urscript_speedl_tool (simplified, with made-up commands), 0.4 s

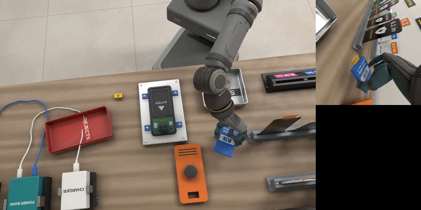R 167 730 162, -18 90 -40, 92 0 -40, 32, tips 13 9 104, 14 69 105, 5 38 53. Camera 1588, -5 94 35, 100 5 0

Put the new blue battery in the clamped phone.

speedl(in_tool([0.003, -0.115, -0.003, 0.56, 0.00, 1.15]), a=5)
rq_move(201)
set_thumb([0.000, 0.000, 0.000])
set_index([0.000, 0.000, 0.000])
set_middle([0.000, 0.000, 0.000])
